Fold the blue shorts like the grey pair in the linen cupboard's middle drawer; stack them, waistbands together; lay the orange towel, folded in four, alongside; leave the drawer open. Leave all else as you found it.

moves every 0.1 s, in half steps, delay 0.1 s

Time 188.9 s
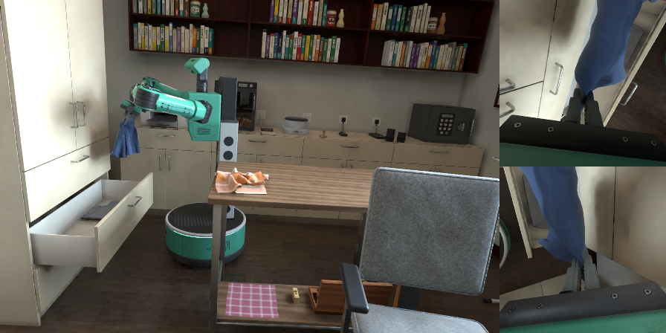C515 R312574784454588494412453488006e313518878 L317574733454589494588546513007e380527652

R492544476499510504500e489516456 L475544473498510506500
R493546478499510504500 L476544474498510506500
R492546480498510506500 L478546478500510507500e516530487
R492546483498510506500 L481546482500510507500e515526488
R495548487498510506500 L485546487498510506500
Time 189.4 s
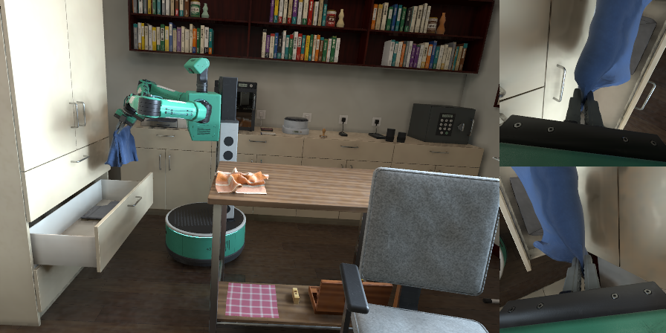C515 R309587778449586498414449496006e310523867 L310588725449586498586551504007e385536647

R494550491498508506500 L488548489499508504500
R491548492500506507500 L488548492500506507500
R493550493500502507500 L488550492500502507500
R494552491500500507500 L491552492500500507500
R493554493500500507500e495530479 L490554493500500507500
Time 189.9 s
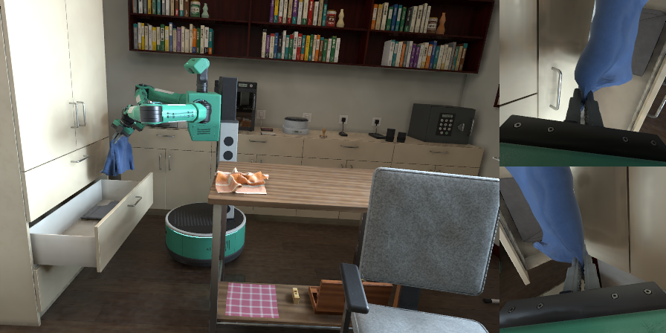C515 R307602774444583501417444500006e307531860 L306602722445583500583555500007e387544645

R493554496500500507500e495528482 L492554494500500507500
R493556496498500506500e496534485 L493556496500500507500
R493558496498500506500e497538483 L493558496499500509500
R493558496500500507500e498540477 L493558496499500509500
R494554498500500507500e499534480 L497552498500500507500
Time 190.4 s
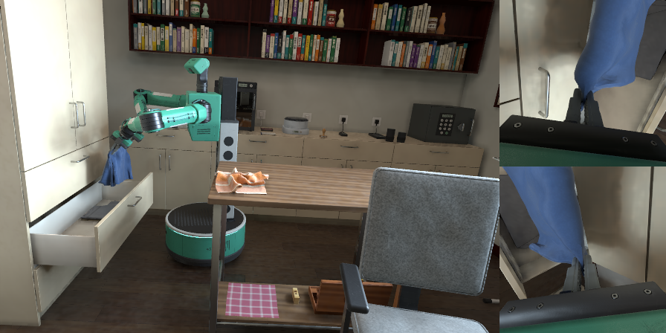C515 R304618772439580500420439500006e306540854 L304618720439579500579561499007e388553645

R496548499500500507500 L497546501501500506500
R499538502499500504500 L499538502501500506500
R499528502 L502528501
R499512502499500502500 L503512502
R501502503
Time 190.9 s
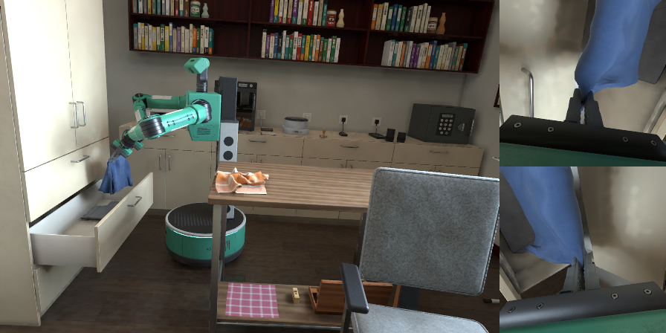C515 R303629772436577501423436500006e306548850 L303629720436577501577564500007e388561646

hold
hold
hold
hold
R501496503 L499496502
R499496504 L498496503
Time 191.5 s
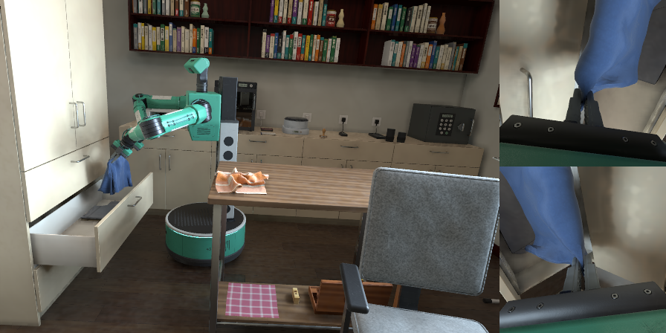C515 R303629772436577500423436500006e306548850 L303629720436577501577564500007e388561646

hold
L501496503499500502500
hold
hold
hold
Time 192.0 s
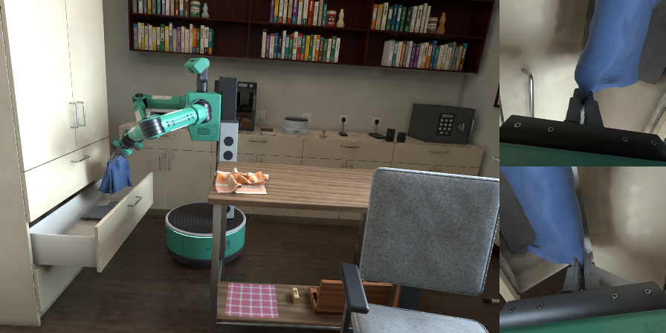C515 R303629772436577500423436500006e306548851 L303629720436577500577564500007e388561646

hold
hold
hold
hold
hold
hold
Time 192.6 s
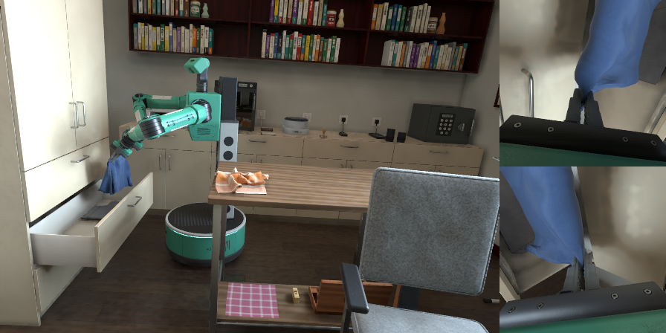C515 R303629772436577500423436500006e306548851 L303629720436577500577564500007e388561646

hold
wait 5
R494506501 L496506502
R487516501499500502500 L489514502
R482524502 L482524502
R479530503501500503500 L477528502501500503500e483510510
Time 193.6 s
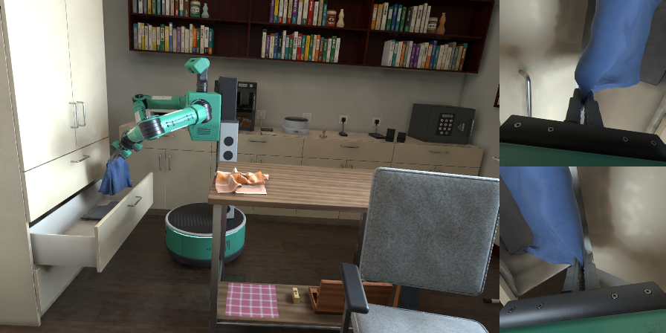C515 R301631772436577500423436500006e306549851 L301631720436577500577564500007e387562647

R474532502 L476532500
R474530502 L476530500
R476532503499502502500 L476530500499500502500
R476532503 L474530502
R476532500499500502500e502516494 L476532503501500503500
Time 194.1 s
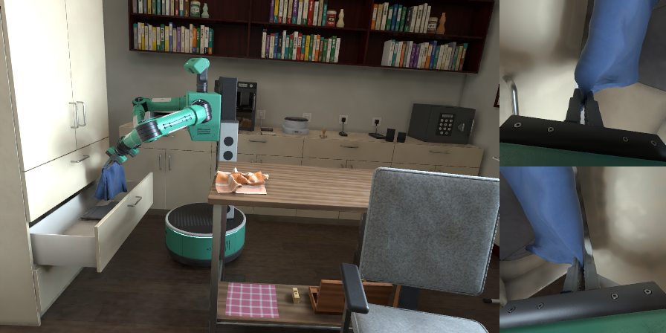C515 R294641772435576501424435501006e306555851 L294641720435576500576565500007e382566650

R474532502 L476530503
R474532502501500503500 L476530500499500504500
R476530503 L476530500
R480528501499500502500 L477528502
R482526502 L480524501
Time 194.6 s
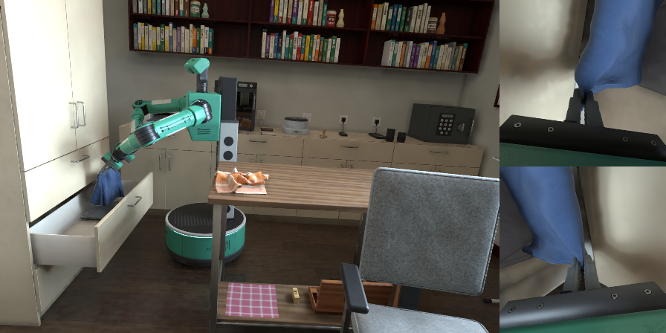C515 R287650772434575501425434500006e307560850 L287650720434575500575566500007e378572654

R484520502499500502500 L486518503
R490512501 L489510502
R496504502
L500498500
hold
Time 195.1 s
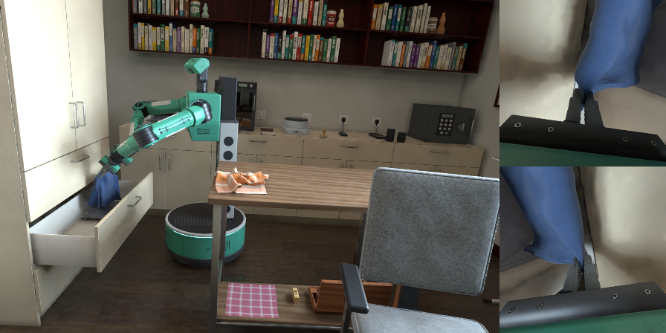C515 R284654773434575501425434500006e307563850 L283654720434575500575566500007e376575657

L502498501
hold
R500498500
hold
hold
hold
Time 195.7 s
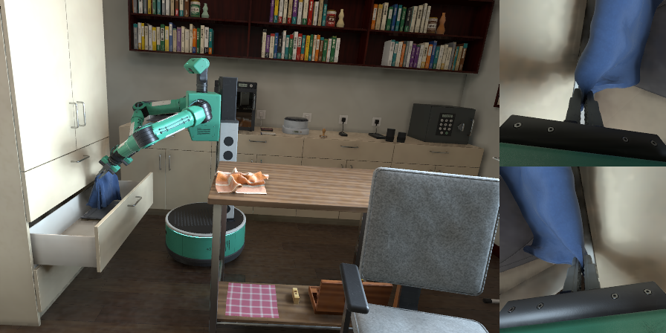C515 R284654772434575500425434501006e307563850 L283654720434575500575566500007e376575657

hold
hold
hold
hold
hold
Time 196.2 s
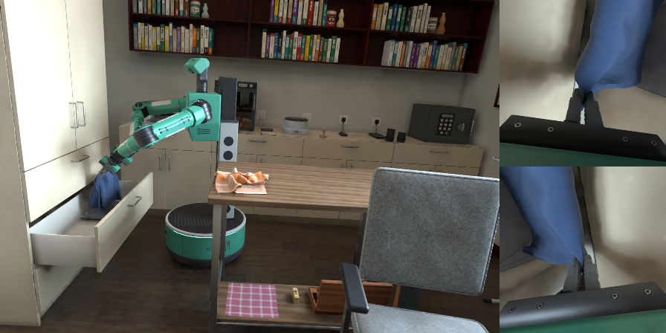C515 R284654772434575500425434501006e307563850 L283654720434575500575566500007e376575657

hold
hold
hold
hold
R545498501e501504491 L545498501
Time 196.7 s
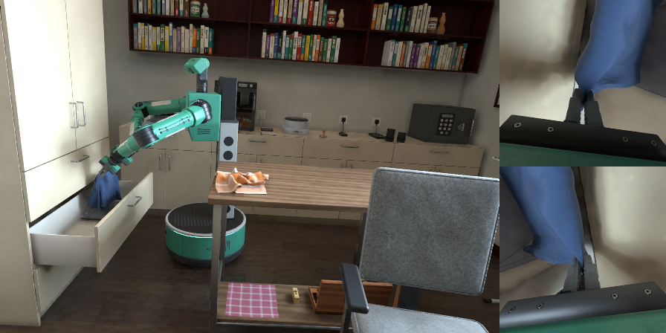C515 R284654772434575500425434501006e307563850 L283654720434575500575566500007e376575657

R587500500e503512481 L587500500
R607500499501500503500e505520475 L607502499
R589500500e506522477 L589500500
R499502502e500502500 L499500502
R398500504e495482521 L398498504e437490537
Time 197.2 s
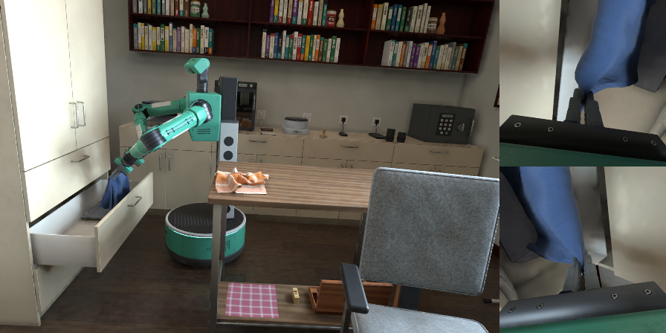C515 R304655772433574500426433500006e308566846 L303655720433575500575567500007e387576650

R351500506e494476527 L352498504e411488556
R360504504e497488515 L361502503e419492559
R411532503e503518499 L415532501e446516551
R470576502e512554486 L471574500
R510642499499500494500e526596469 L512642501501500496500
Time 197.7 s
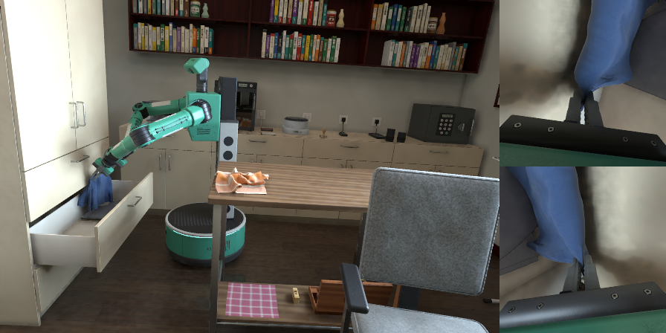C515 R274661773433574501426433501006e307564849 L273661720434575500575566500007e370575662

R531684501499500487500e540622459 L532684500499500490500
R557656502499500480500e538600472 L557658502499500480500
R574598502500500476500e527562489 L572598500501500474500
R558548500500500478500e513528495 L558546500500500478500
R533524501500498486500 L533524501500500486500
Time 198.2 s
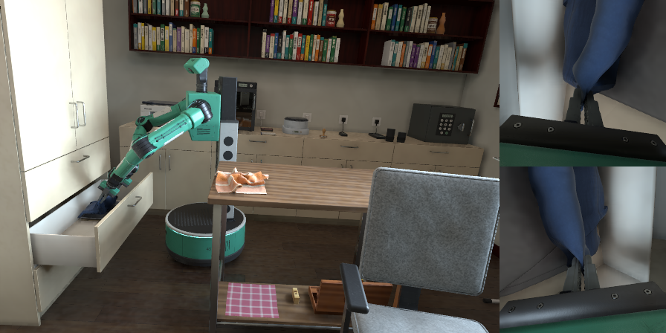C515 R286696773446584501416446501006e315587842 L285696720446584501584554500007e370592672

R510508499 L512508501
R503502502499500497500
R502498501
hold
R502498501498500499500 L502498501498500499500
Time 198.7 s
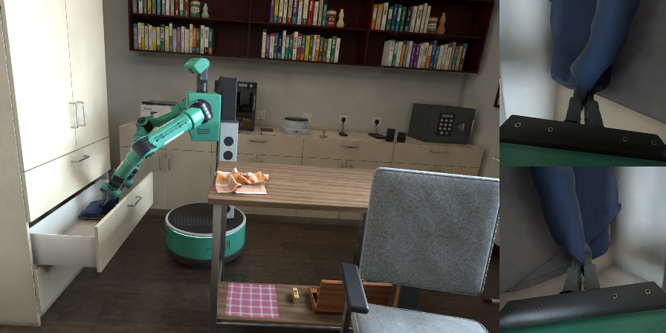C515 R288698772450586501414450500006e316589842 L288698720450586501586550500007e369592672

hold
hold
R507502500501500496500 L509500501501502496500
R516506501501500491500 L516506501501502491500
R524512500499500487500 L523510501499500487500
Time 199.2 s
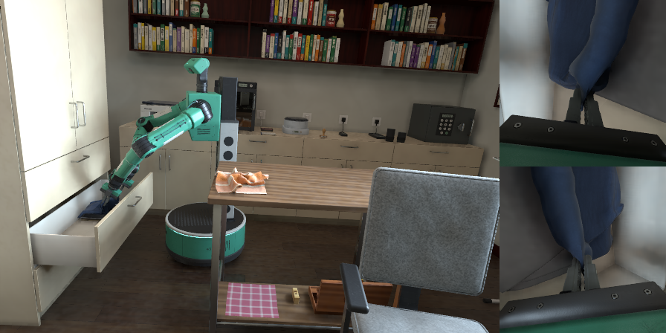C515 R289699772452588500412452500006e316589843 L289699720452588501588548500007e369591672

R531514501498500484500 L531514501498500484500
R532516502500500483500 L533514501500500483500
R532516500500500483500 L532514500500500483500
R532516500501500481500 L532516500501500481500
R532514502499500480500 L532516502501500481500
